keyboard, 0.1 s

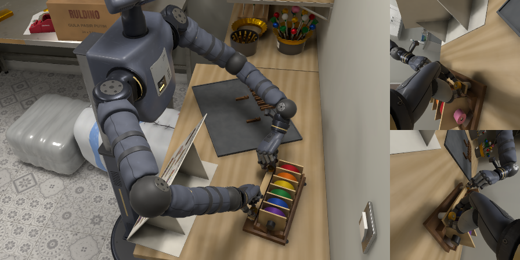R 146 1096 745, 44 90 -9, 19 0 98, 10, tips 14 28 124, 15 62 125, 6 43 65, -10 41 58, -21 41 53. L 230 1096 928, 21 90 -38, 87 0 49, 9, tips 15 -30 124, 15 -64 125, 6 -45 63, -10 -43 56, -22 -42 51. Base. Camera 1170, -3 69 72, 100 4 0

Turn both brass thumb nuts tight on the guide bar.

R> d1 e3 x10 L> x9
